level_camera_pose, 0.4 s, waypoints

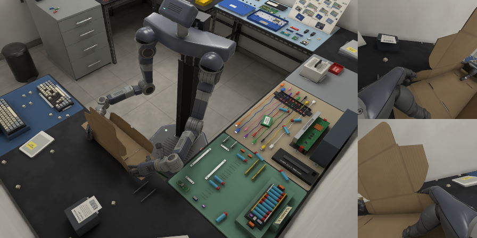R -419 1264 977, 42 42 -80, -72 -38 -58, 92, tips 20 -6 125, 21 100 126, 4 101 125, -12 101 122, -28 100 105. L -172 1240 786, -43 63 65, 82 -4 58, 94, tips 15 8 124, 21 -101 125, 3 -102 125, -12 -102 122, -28 -102 104. Base. Camera 2075, 2 75 66, 100 -3 0
R395816494542542420428462442092t500500500i500500500m500500500r500500500l500500500 L457810447457563565582496558094t500500500i500500500m500500500r500500500l500500500 B500500500

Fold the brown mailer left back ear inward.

R396819493543543421430461441095t471495494i499496501r500499500l500500499 L453810440456559568582496557094m501500500l500499500
